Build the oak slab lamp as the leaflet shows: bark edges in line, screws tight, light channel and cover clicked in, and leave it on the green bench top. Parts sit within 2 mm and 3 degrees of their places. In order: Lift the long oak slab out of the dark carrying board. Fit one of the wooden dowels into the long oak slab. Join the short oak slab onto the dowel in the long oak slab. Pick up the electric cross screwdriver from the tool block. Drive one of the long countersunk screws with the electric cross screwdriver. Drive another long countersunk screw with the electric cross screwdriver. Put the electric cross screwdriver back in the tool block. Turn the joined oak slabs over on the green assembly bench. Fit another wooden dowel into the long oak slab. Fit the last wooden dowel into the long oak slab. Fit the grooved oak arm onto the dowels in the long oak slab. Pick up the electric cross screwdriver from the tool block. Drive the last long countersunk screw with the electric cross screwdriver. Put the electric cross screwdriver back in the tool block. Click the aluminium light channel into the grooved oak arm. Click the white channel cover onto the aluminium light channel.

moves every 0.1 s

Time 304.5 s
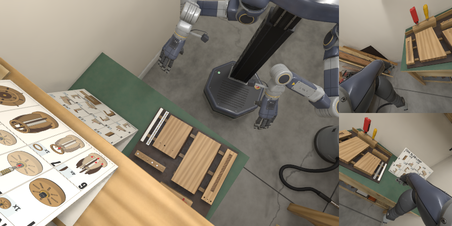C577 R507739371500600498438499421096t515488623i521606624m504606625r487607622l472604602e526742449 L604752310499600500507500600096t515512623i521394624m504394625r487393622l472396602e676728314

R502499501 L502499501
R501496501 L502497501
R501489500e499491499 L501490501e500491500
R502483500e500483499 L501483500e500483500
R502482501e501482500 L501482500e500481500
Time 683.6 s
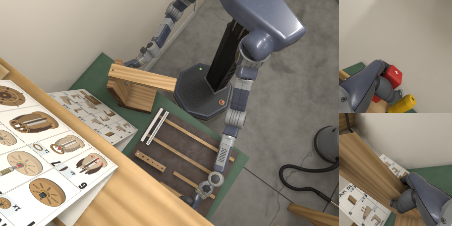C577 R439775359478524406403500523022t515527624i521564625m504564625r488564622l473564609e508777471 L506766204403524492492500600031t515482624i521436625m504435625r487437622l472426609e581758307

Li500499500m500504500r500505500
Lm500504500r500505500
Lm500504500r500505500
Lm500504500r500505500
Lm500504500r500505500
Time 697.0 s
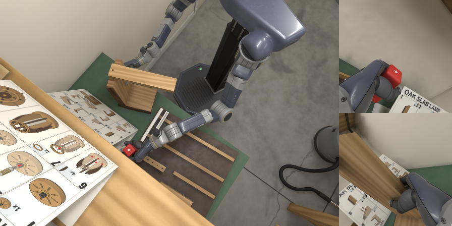C577 R439775359478524406403500523022t515527624i521564625m504564625r488564622l472564609e508777471 L450744267405524518519501598010t515473623i521441623m505453622r488449620l473431608e567765317

L502516501
L502515502
L501512501
L501509501
L501505501
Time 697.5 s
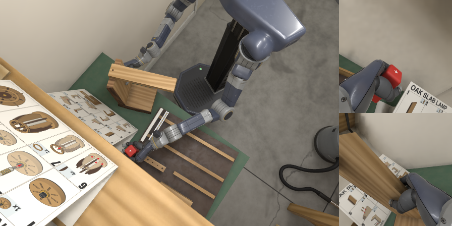C577 R439775359478524406403500523022t515527624i521564625m504564625r488564622l472564609e508777471 L450752267405524518519501598010t515473623i521441623m505453622r488449620l473431608e569767320

L501503501
hold
L501499502t501478494i500507498m500502499r500501500l500503500
hold
hold
L501499501
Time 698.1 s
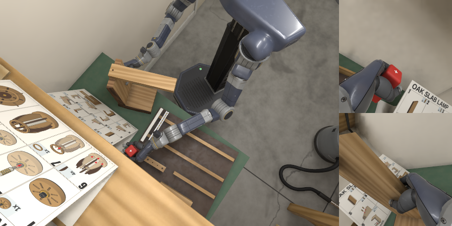C577 R439775359478524406403500523022t515527624i521564625m504564625r488564622l472564609e508777471 L450753267405524518519501598010t516472622i521442623m505454622r488448620l472431609e569767320

hold
L501501501
L501502501
L501502501
L501502501
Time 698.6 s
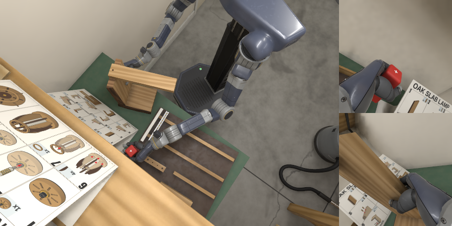C577 R439775359478524406403500523022t515527624i521564625m504564625r488564622l472564609e508777471 L450755267405524518519501598010t516472622i521441623m505454622r488448620l472431609e569767320

L501502501
L500503501
Ri500482493m500490496l500498500
hold
hold
hold
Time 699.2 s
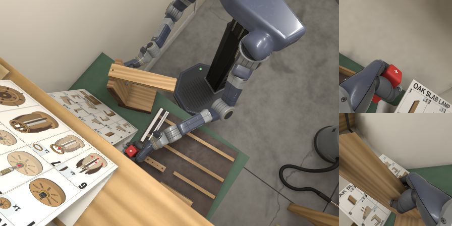C577 R439775359478524406403500523022t516527624i522563625m504564625r488564622l472564609e508777471 L450755267405525518519501598010t517472622i521441623m505454622r488448620l473431609e569767320

L501501501
L501500501
L501499501
L501497501
L501496501t499479495i500507499m500502499r500503499
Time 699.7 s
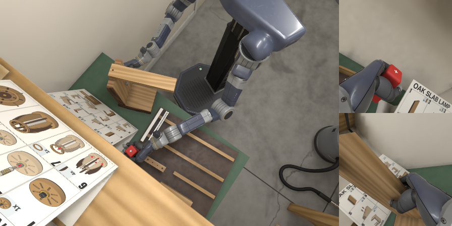C577 R439775359478524406403500523022t516527624i522563625m504564625r488564622l472564609e508777471 L450755267405525518519501598010t516472622i521441623m505454622r488448620l473431609e569767320

L501494501
L501493502
Rl500497499 L501492502
L501492501
L501492501
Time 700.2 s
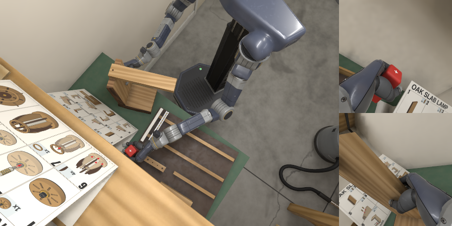C577 R439775359478524406403500523022t516527624i522563625m504564625r488564621l472563609e508777471 L450752267405525518519501598011t516473623i521440624m505454622r487448620l472431609e569767320

L501492501
L501492501
L501492501e500496496
L501493502e500497496
L502493501e499498497
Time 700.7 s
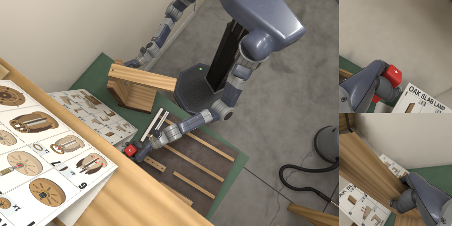C577 R439775359478524406403500523022t516527624i522563625m504564625r488564621l472563609e508777471 L450749267405524518519501598011t516473623i521440624m505454622r487448620l472431609e568766319

L501493501e498498498
L501492501e498497498
L501492502e498497498
L501492501e498497497
L501493501i500509497m500501500r500502500l501503500e498497497
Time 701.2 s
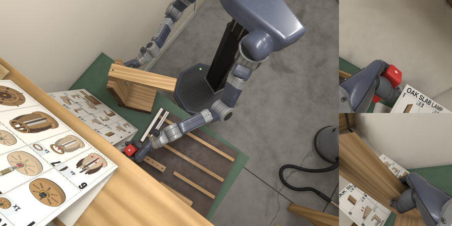C577 R439775359478524406403500523022t516527624i522563625m504564625r488564621l472563609e508777471 L450746267405524518519501598011t516473623i521440624m505454622r487448620l472431609e568765318

L501493501
Ri498482493l501498500 L501493501
L501492502i499506499m500501499r501503499
L501491502
L501491501
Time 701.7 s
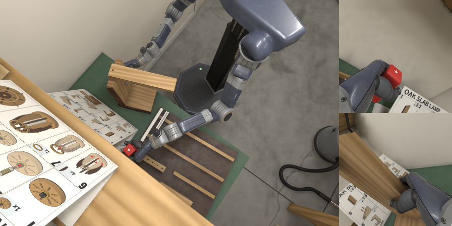C577 R439775359478524406403500523022t516527624i521563625m504564625r488564621l473564609e508777471 L450743267405524518519501598011t516473623i521440624m505454622r488448621l473431609e567764317

L501491501i500508497
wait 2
Li500506499
hold
L501498501
L501496501
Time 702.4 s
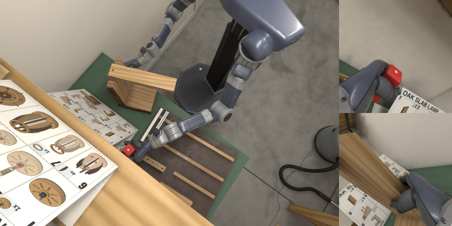C577 R439775359478524406403500523022t516527624i521563625m504564625r488564621l473564609e508777471 L450741267405524518519501598011t516473623i522441624m505454622r488448621l473431609e567764316

L502494501
L502491502
L501488501
L500485501
L501483501
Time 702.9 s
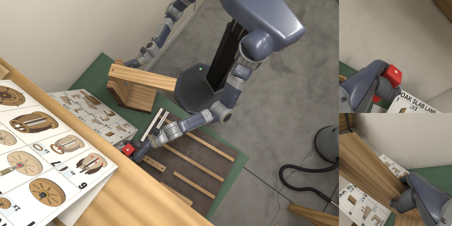C577 R439775359478524406403500523022t516527624i521563625m504564625r488564621l473564609e508777471 L450736267405524518519501598011t516473623i522441624m505454622r488448621l473431609e565762315

L502482502
L501482502
L500481503m500500501r500504498
L500479506500501500500e496491493
L500474513501502501500e495491493
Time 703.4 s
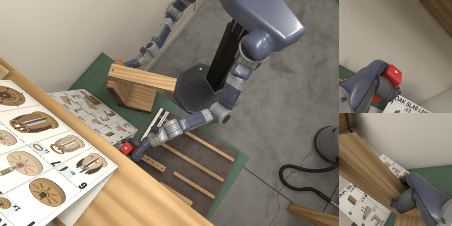C577 R439775359478524406403500523022t516527624i521563625m504564625r488564621l473564609e508777471 L450727268405524519519501598011t516473623i522441624m505453623r487449620l473431609e563759313

L498471520501502501500m500502499r500502499e492491494
L496466528501503501500e489489495
L495462534501505501500e486486495
L494461538501505500500e484484495
L494462540501505499500e481482495
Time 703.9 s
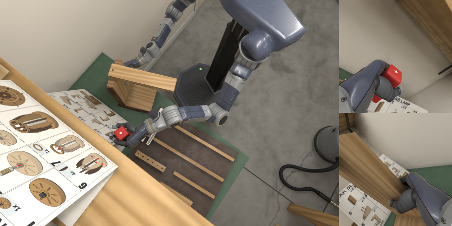C577 R439775359478524406403500523022t516527624i521563625m504564625r488564621l473564609e508777471 L447709283406522525526499597011t516473623i522441624m505453622r487449620l472431609e557753310

L493462541500505499500e480479495
L493463541500505499500i499508498r501501500l502503500e479477496
L493465542500505498500e477475498
L492465543499505498500e476473500
L492466544499505498500e475472503
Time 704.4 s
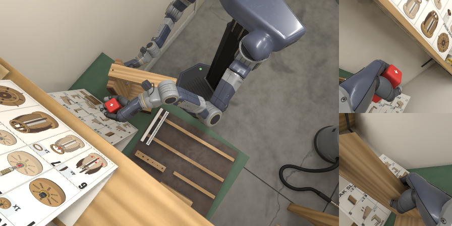C577 R439775359478524406403500523022t516527624i521563625m504564625r488564621l473564609e508777471 L442690306409523534534498594011t516473623i522441624m505453622r488448620l473430609e546740308

L491468545499504498500e475472505
L491469545499503498500r500502499l501502499e475472508
L491470546499503499500e474471512
L490471547499503500500e476473514
L490472546499502500500e476474518
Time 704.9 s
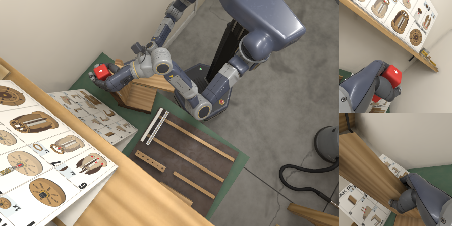C577 R439775359478524406403500523022t516527624i521563625m504564625r488564621l473564609e508777471 L436674330412526539540498592011t515473623i522441624m505453622r488448620l473430608e532725314

L490472546499502501500e476474522
L490474546e479474522
L491479541499501501500e484478519
L493485535499501501500
L496495524
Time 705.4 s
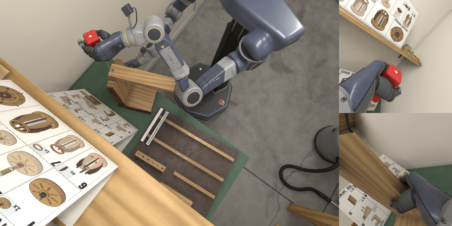C577 R439775359478524406403500523022t516527624i521563625m504564625r488564621l473564609e508777471 L430662353412524541543500590011t515473623i522441624m505453622r488448620l473430608e521713325

L498503516
L500508507500500501500
L502510502t502478495m500502499r500501500l500502500
L502509500
L502505500
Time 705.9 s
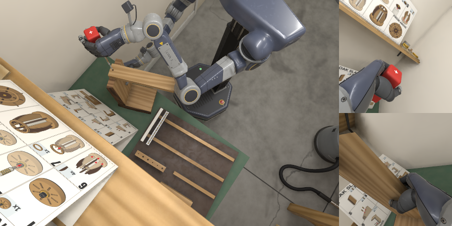C577 R439775359478524406403500523022t516527624i521563625m504564625r488564621l473564609e508777471 L429667357412523541543501590011t515473623i522441624m504453622r488448620l473430608e521716327

hold
hold
hold
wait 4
L503500500
L503501500
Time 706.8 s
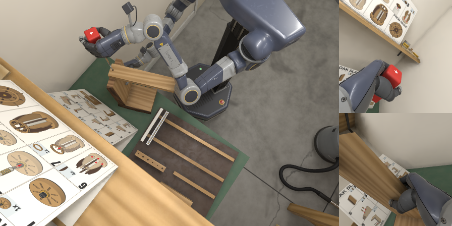C577 R439775359478524406403500523022t516527624i521563625m504564625r488564621l473564609e508777471 L429667357412523541543501590011t516473623i522441624m504453622r487448621l473430608e521717326

L502502500
L502501501
L502500501
hold
hold
L502500500
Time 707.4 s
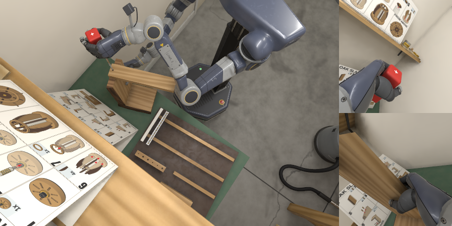C577 R439775359478524406403500523022t516527624i521563625m504564625r488564621l473564609e508777471 L430668357412523541543501590011t516473623i522441624m504453622r487448621l473430608e521718326

L502502500
L502503500
L501503501
L501502501
L501502501
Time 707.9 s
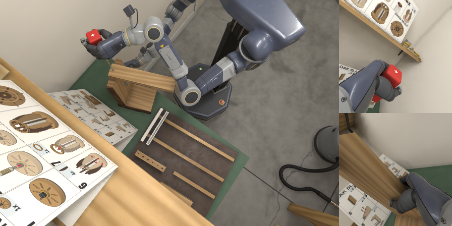C577 R439775359478524406403500523022t516527624i521563625m504564625r488564621l473564609e508777471 L430670357412523541543501590011t516473623i522440624m504453622r487448621l473430608e521719326

Rt503533488l499498500
L501502500500500499500
hold
Rr500495498l500496499 L500502500
hold
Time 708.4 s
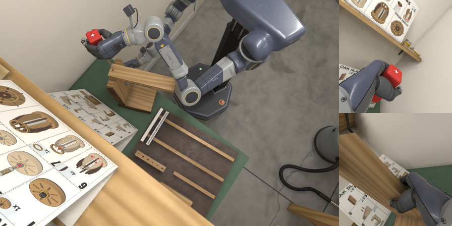C577 R439775359478524406403500523022t515526624i521563625m504564625r488564621l472563609e508777471 L430670357412524541543501590011t517473623i522440624m504453622r488448620l473431608e521719326

Lt499477494m500502499l500502500
hold
hold
L503499501
L503502500
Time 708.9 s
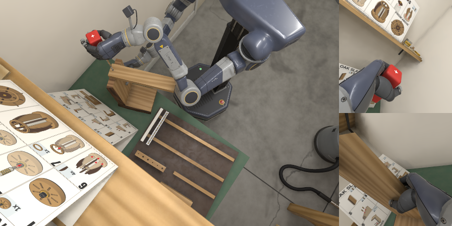C577 R439775359478524405403500522022t515526625i521563625m504563625r487563621l472563609e508777471 L429671357412524541543500590011t515473623i522440624m504453622r487447621l472431608e521720326

L502505500e502502497
L502506501
Rt504534487m501490496l502497499 L502506501
L502506501
L502504501
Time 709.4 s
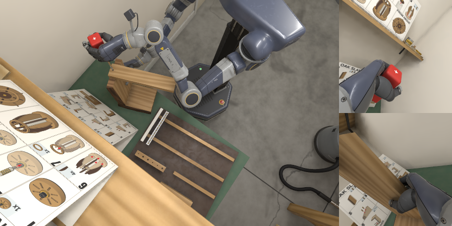C577 R439775359478524405403500522022t515526625i521563625m505563625r487563621l473563609e508777471 L429675357412524541543500590011t515473623i522440624m504453622r487447621l472431608e523723325

Rm500491496l500498500 L502503501
L502501500
hold
hold
hold
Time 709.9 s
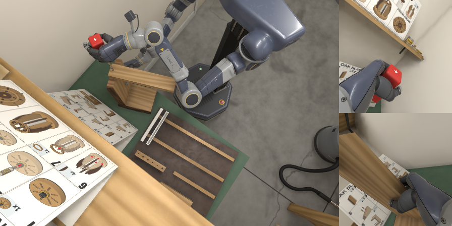C577 R439775359478524405403500523022t515526625i521563625m504563625r487564621l472563609e508777471 L429676357412524541543500590011t515473623i522440624m504453622r487447621l472431608e523724325

L502500500
L503501500
L503503500
L502504500
L501506500
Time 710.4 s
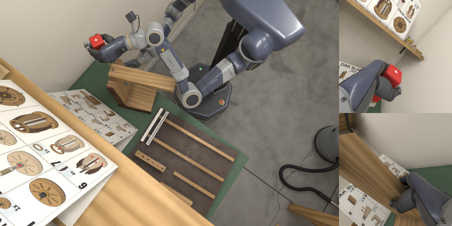C577 R439775359478524406403500523022t515526625i521563625m504563625r487564621l472563609e508777471 L430677357412523541543501590011t516473623i522440624m504453622r487447621l473430608e523725325

Rr500496499l501497499 L501508500
L500509500500500498500
L499510500
hold
L499510500
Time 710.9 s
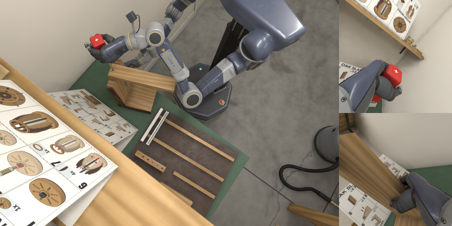C577 R439775359478524405403500523022t515526625i521563625m504563625r487564621l473563609e508777471 L430677357412524541543502590011t517473623i522440624m504454622r488447621l473431608e523725325

hold
L499510500
hold
L499510500t497478494r500502499l500503500
L499510500
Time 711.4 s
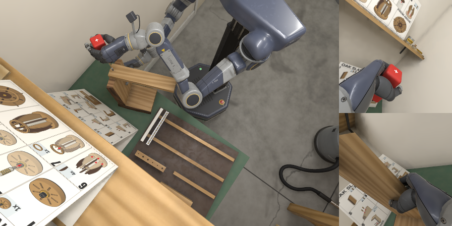C577 R439775359478524405403500523022t515526625i521563625m504563625r487564621l473563609e508777471 L430678357412524541543502590011t517473623i522440624m504454622r488447621l473431608e523725325

L499510500
L499510500
L499510500
L499510500
L499510500
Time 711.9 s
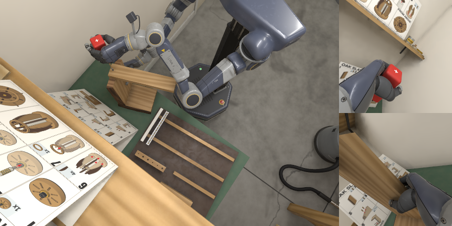C577 R439775359478524405403500523022t515526625i521563625m504563625r487564621l473563609e508777471 L430678357412524541543502590011t517473623i522440624m504454622r487448620l473431608e524726325

L499510500
L499510500
hold
L499510500
L499511500t496478494
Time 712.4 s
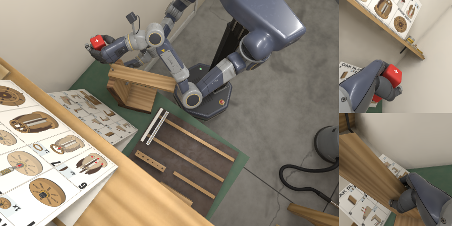C577 R439775359478524405403500523022t515526625i521563625m504563625r487564621l473563609e508777471 L430678357412524541542502591011t517473623i522440624m504454622r487448620l473431608e524726325

hold
Lt501473491i499512496m500501500l500501501
L499511500
hold
L499511501t499476492i499510497m500502499l500503500
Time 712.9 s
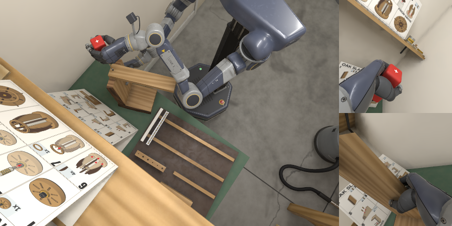C577 R439775359478524406403500523022t515526625i521563625m504563625r487564621l473563609e508777471 L430679356412524541542502591009t519471622i522442623m504453622r487447620l473429609e524726325

hold
hold
L499511501
hold
L499511501
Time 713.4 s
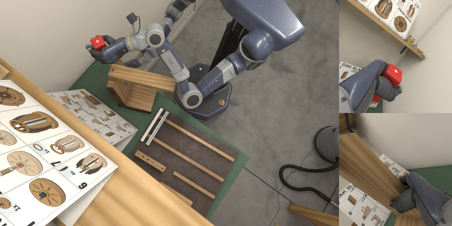C577 R439775359478524406403500523022t515526624i521563625m504563625r487564621l473563609e508777471 L430679357412524541542502591008t519471622i522442623m504453622r487448620l473430609e524726325

hold
L499511501
hold
hold
L498511501
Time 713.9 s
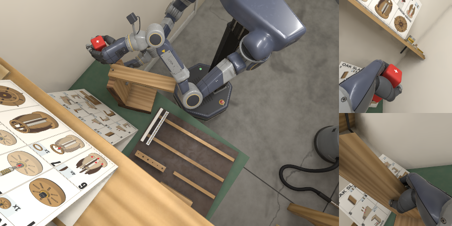C577 R439775359478524406403500523022t515526625i521563625m504563625r487564621l473563609e508777471 L430679357412524540542502591008t519471622i522442623m504453622r487448620l473430609e524727325

hold
L499512501
hold
hold
L498512500
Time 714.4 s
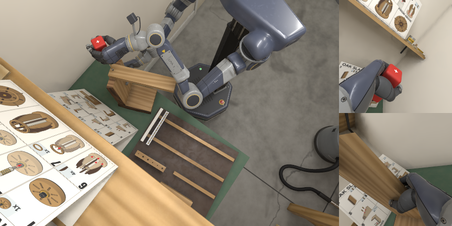C577 R439775359478524406403500523022t515526625i521563625m504564625r487564621l473563609e508777471 L430680357412524540542502591008t519471622i522442623m504453622r487448620l473430609e524727325

hold
L498512501
L498512501
hold
Rt503534487r501495498 L499513501
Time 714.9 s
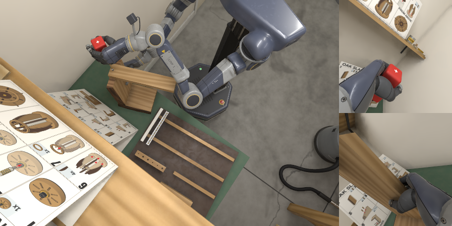C577 R439775359478524406403500523022t515526624i521563625m504564625r487564621l473563609e508777471 L430680357412525540542502591008t519471622i522442623m504453622r487448620l473430609e524727325

hold
hold
L498513501
hold
L498513501
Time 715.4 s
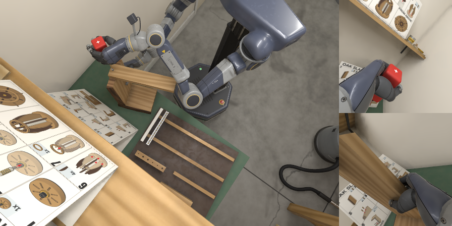C577 R439775359478524405403500523022t515526624i521563625m504564625r488564621l473563609e508777471 L430680357412524540542503591008t519471622i522442623m504453622r487448620l473430609e524727325

Le505509497
L498513501
L498513501
L498514501
hold
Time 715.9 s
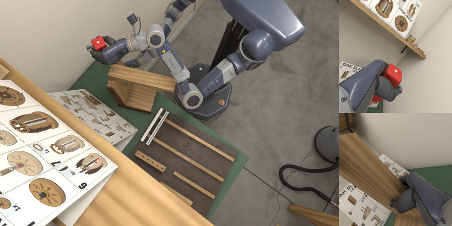C577 R439775359478524405403500523022t515526624i521563625m504564625r488564621l473563609e508777471 L430681357412524540542503591008t519471622i522442623m504453622r487448620l473430609e524728325

hold
L498514501
hold
L497514501
L497514501
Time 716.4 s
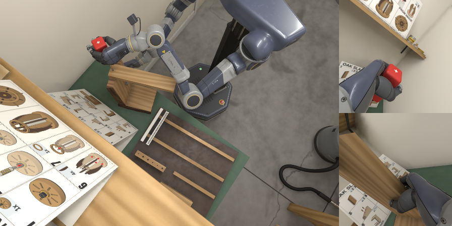C577 R439775359478524405403500523022t515526624i521563625m504564625r488564621l473563609e508777471 L430681356412524540542503591008t519471622i522442623m504453622r487448620l473430609e524728324

L498514501
L498515501
hold
hold
hold
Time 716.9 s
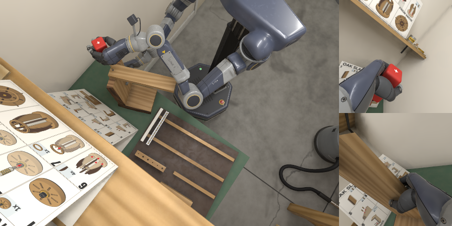C577 R439775359478524406403500523022t515526624i521563625m504564625r488564621l473563609e508777471 L430681356412524540542503591008t520471622i522442623m504453622r487448620l473430609e524728324

L498515501503501500500
hold
L497515502
L497516502
L497516502502502499500
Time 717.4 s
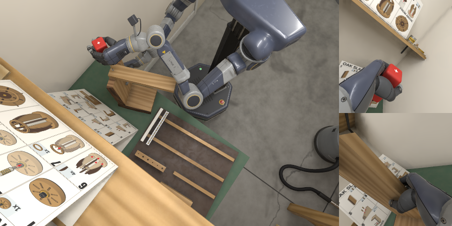C577 R439775359478524406403500523022t515526624i521563625m504564625r488564621l473563609e508777471 L430682356411524540541503591008t520471622i522442623m504453622r487448620l473430609e525729325

hold
hold
hold
L497516501
hold
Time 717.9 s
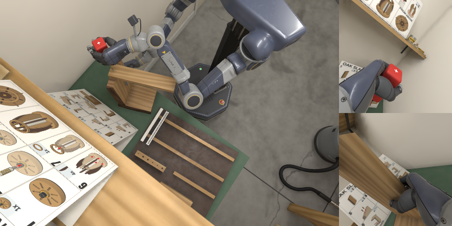C577 R439775359478524406403500523022t515526624i521563625m504564625r488564621l473563609e508777471 L430682356411524540542503591008t520471622i522442623m504453622r487448620l473430609e525729325

hold
L497516502
hold
hold
hold
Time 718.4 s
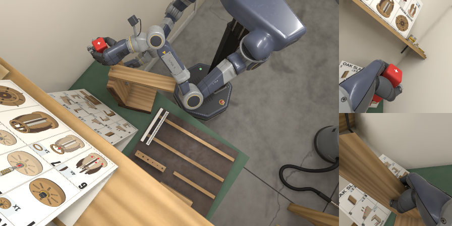C577 R439775359478524406403500523022t515526624i521563625m504564625r488564621l473563609e508777471 L430682356411524540542503591008t520471622i522442623m504454622r487448620l473430609e525729325

hold
hold
hold
hold
hold
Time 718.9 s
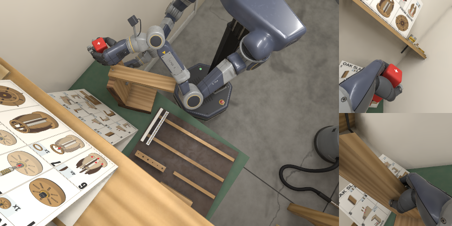C577 R439775359478524406403500523022t515526624i521563625m504564625r488564621l473563609e508777471 L430682356411524540542503591008t520471622i522442623m504454622r487448620l473430609e525729325

hold
Rt504534486i498482493r501496499
hold
hold
Ri500483494m501490496
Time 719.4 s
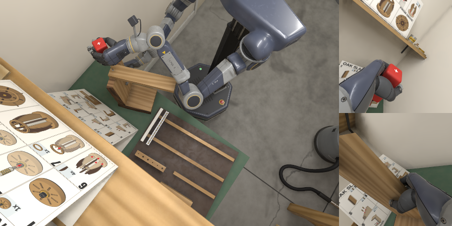C577 R439775359478524405403499523022t515527624i519563625m504564625r488564621l472563609e508777471 L430682356411524540541503591008t520471622i522442623m504454622r487448620l473430609e525729325

hold
hold
hold
hold
hold
